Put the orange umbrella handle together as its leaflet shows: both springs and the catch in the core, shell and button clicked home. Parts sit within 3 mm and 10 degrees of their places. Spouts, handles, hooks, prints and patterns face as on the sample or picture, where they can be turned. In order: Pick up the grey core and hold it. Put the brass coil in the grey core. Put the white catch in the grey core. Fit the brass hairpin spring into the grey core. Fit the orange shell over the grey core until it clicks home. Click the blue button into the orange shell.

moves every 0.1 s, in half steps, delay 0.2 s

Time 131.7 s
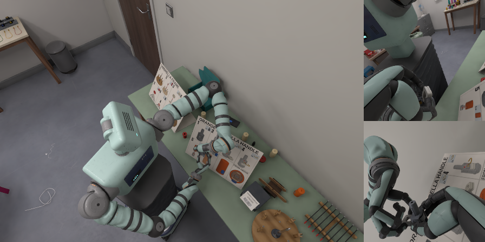C558 R511783375487450586599502516020t513521604i518554605m503555605e450779284 L509779381495593535598499518008t514476591i515447592m506463556e525720436

L496500500
hold
hold
L498498499
hold
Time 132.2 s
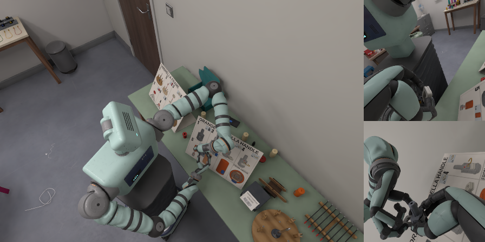C558 R511783375487450586599502516021t513521604i519554605m503555605e450779284 L509780381495593535598499518008t514476591i515447592m506463556e525720436

L497500497
L497500497
hold
hold
hold
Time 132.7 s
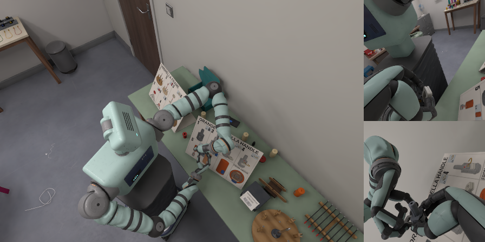C558 R511783375487450586599502516021t513521604i519554605m503555605e450779284 L510780381495593535598499518008t514476591i515447592m506463556e526720435

Rt503519494 L496498499
L497500497
L498500495
L498502495
L497502497
L497502497
L497500497
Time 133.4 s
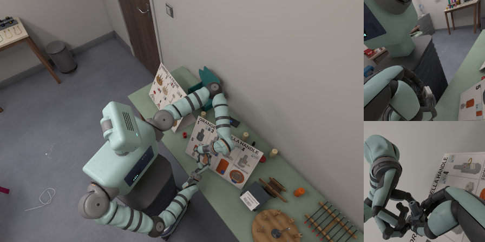C558 R511783375487450586599502516020t513521604i519554605m503555605e450779284 L510781380495593535598499518008t514476591i515447592m506463556e526721435

hold
L496498499
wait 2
Lt501499500
Lt500499500i500501500
Lt500501500i500499500
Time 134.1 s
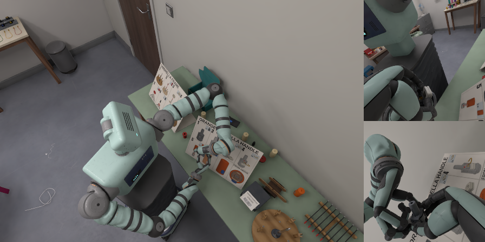C558 R511783375487450586599502516020t513521604i519554605m503555605e450779284 L510782380495594535598499518008t514476591i515447592m506463556e527722434

Li500498500
Lt500502500i500498500
Lt500503501i500497500
Lt499505500i499496500
Lt499503500i499496500m500500502
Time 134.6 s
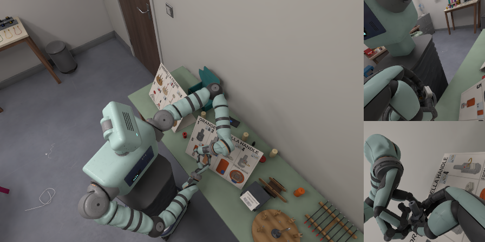C558 R511783375487450586599502516020t513521604i519554605m503555605e450779284 L510782380495594535598499518011t514477591i515445592m506463556e526722434

Lt500501499m500501504
Lm500500504
Lm500500504
hold
hold
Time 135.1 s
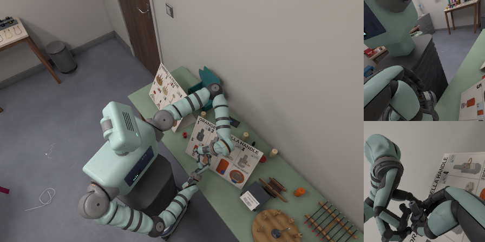C558 R511783375487450586599502516020t513521604i519554605m503555605e450779284 L510782380495594535598499518016t514481591i514441592m506463560e526722434

hold
L497496501
L496490505
L495484509
L495482509
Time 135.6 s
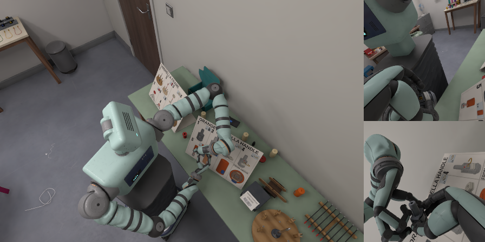C558 R511783375487450586599502516020t513521604i519554605m503555605e450779284 L510782380495594535598499518016t514481590i514441592m506463562e526722434

L495484507
L496490505
hold
hold
hold
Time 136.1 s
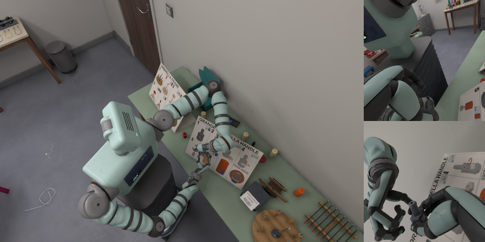C558 R511783375487450586599502516020t513521604i519554605m503555605e450779284 L509779382495594535598498518016t514481590i514441592m506463562e525719437

L497484507
L497470518501496498500
L501466530500486496500
L510466540497474492500
L518468543497468490500
L520470544499466491500
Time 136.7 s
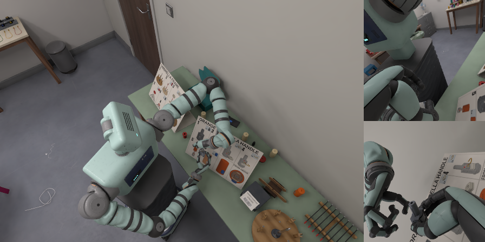C558 R511783375487450586599502516020t513521604i519554605m503555605e450779284 L510774386495594535597497523016t514481590i514441592m506463562e521715441

L521472545497466490500
L521474545497464490500
L523478547500464489500
L525482548500466489500
L526486549497466490500
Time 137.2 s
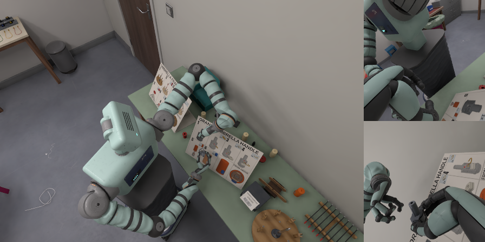C558 R511783375487450586599502516020t513521604i519554605m503555605e450779284 L516767398493595529584490553016t514481590i514441592m506463562e503705454

L526490550497466490500
Rt504519495i498486495 L528496551498466489500
L529500552498466489500
L531506553500464489500
L532512555499464491500
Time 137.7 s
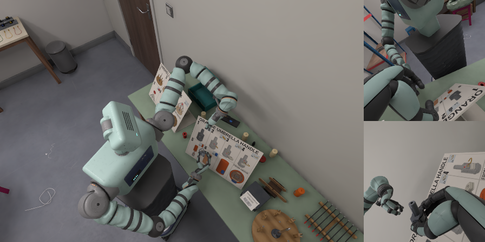C558 R511783375487450586599502516020t513521604i519554605m503555605e450779284 L524764412493597524560485578016t514481590i514441592m506463562e489698460

L534520556497466490500e484502509
Rt501520494i500487495 L536528557498466489500e490508509
L536536557498466489500
L536544557498466489500
L539550555498466489500
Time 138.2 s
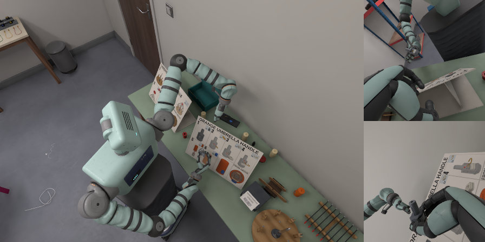C558 R511783375487450586599502516020t515521605i517554605m503554605e450779284 L534770428494598520529483594016t514481590i514441592m506463562e483697462

L539558555500464489500
L537564555500464489500
Rt500519494 L535568554498466489500
L532572551498466489500
L530574546498464489500
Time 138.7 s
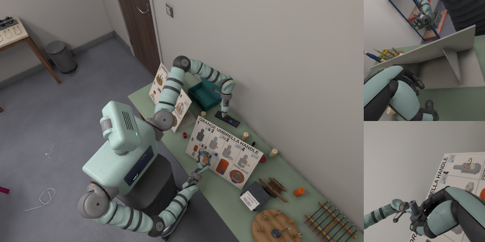C558 R511783375488450586599502516020t515521605i518554605m503554605e450779284 L546785444497599516494484599016t514481590i514441592m506463562e487700462

L527574542498464489500
L525574542498466489500
L522570538500466489500
L519568535501466487500
L513564533499466487500e537548486
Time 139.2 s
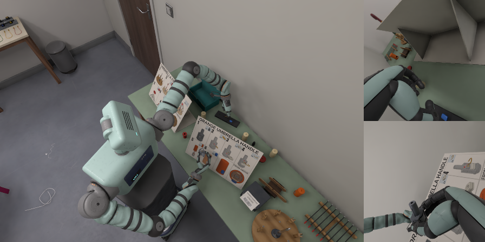C558 R511783375488450586599502516020t513521605i518554605m503555605e450779284 L555807457501599512460489591016t514481590i514441592m506463562e499709459

L509558531498464489500
L507554526498466489500
L507546522498468489500
L502536518499472491500
L499528513499478491500
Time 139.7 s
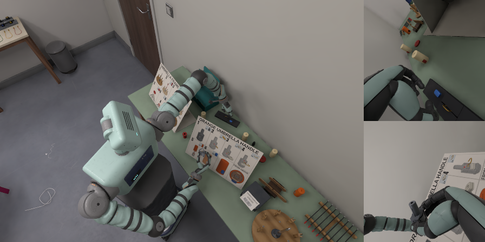C558 R511783375488450586599502516020t513521605i518554605m503555605e450779284 L559824467507599512432496573016t514481590i514441592m506463562e508721455

L500520506498486493500
L501510503500492496500
L499502502501496498500
hold
hold
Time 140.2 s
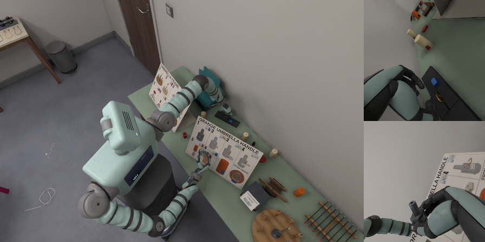C558 R511783375487450586599502516020t513521605i518554605m503555605e450779284 L561832471511599512420501559016t514481590i514441592m506463562e510728455

L497496497
L497498497
L497506497
L499516497
L499524497500498500500
L499528497
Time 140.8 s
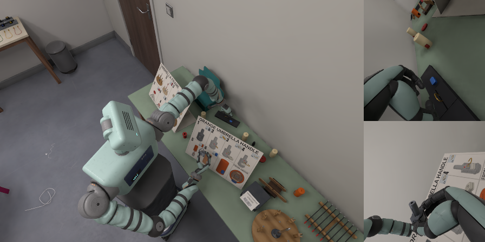C558 R511783375487450586599502516020t513521605i518554605m503555605e450779284 L561834471511599513419501559016t514481590i514441592m506463562e510729455

L501524498
L498518499
L497512501503500499500
Rt500519494i499487496 L500508500
L498502499
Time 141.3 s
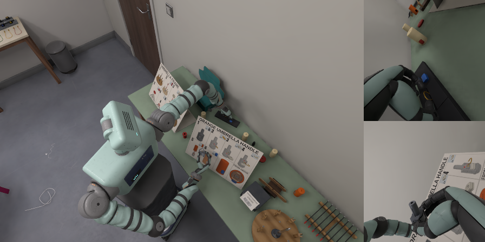C558 R511783375487450586599502516020t513521605i518554605m503555605e450779284 L561841471510599513419501558016t514481590i514441592m506463562e512736453

hold
hold
Lt500497500i500503500
Lt501495500i501505500
hold
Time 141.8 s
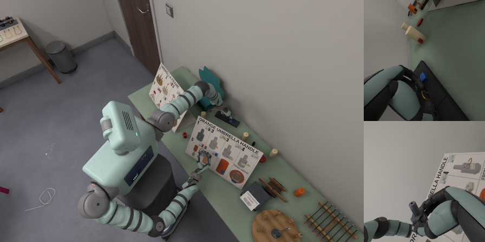C558 R511783375487450586599502516020t512521604i517554605m503555605e450779284 L561842471511598514419501558016t514481590i514441592m506463562e512738453

Li501505500
Lt500498500i501505500
Li501505500
Lt500498500i501505500
Lt500501499i500502499
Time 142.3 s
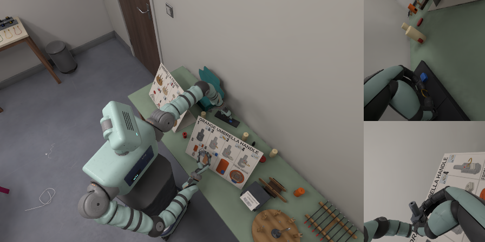C558 R511783375487450586599502516020t512521604i517554605m503555605e450779284 L561842471511598514419501558008t515476590i515446592m506463562e512738453

Lt500500499m500500498
Lt500498499i500503499m500500497
hold
Lm500500497
hold
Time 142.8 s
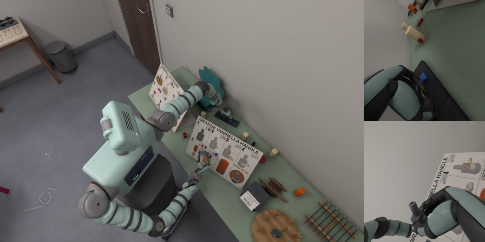C558 R511783375487450586599502516020t512521604i517554605m503555605e450779284 L561842471511598514419501558008t515476590i515447591m506463560e512738453

hold
R501498492496500499500 L498488499
R504500484490502498500 L498476499
R506502474483504500500t503519494m501495498 L496456499
R508504467479504498500 L496436494497498501500
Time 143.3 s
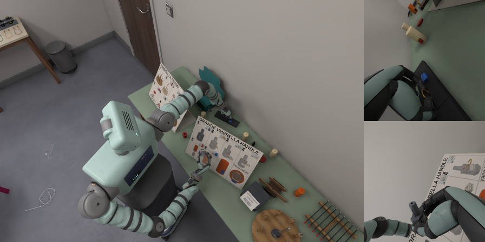C558 R512783374487452587599502516020t512521604i517554605m503555605e450779283 L561841471511598514419501558007t515476590i515448592m506463558e512737453

R509504465477504498500 L491422477492488505500
R509504465475506499500 L489414462485478507500
R511504466475506499500 L487410450478476507500t500498500i500502499
R510504468475504499500 L485412443474476507500
R510504468475504497500 L484414440472478506500t500497501i501504501m500500505
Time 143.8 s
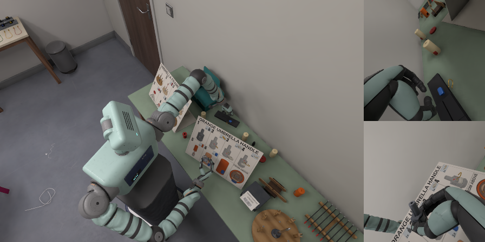C558 R515786366492472595599504510020t513522604i517554605m504555605e451773272 L560822465506600507413502549005t515474590i515450591m506463558e506719456

R510504468477506498500 L488414437469480503500t500496501i500504501
R510502468477506500500 L490416436467480502500i500504501e450456509
R511504466475506499500 L490416436467482502500t500496500i501505500
R509504471477504498500 L494426444471486502500t500496500
R503500486 L497460469484492502500t500496499
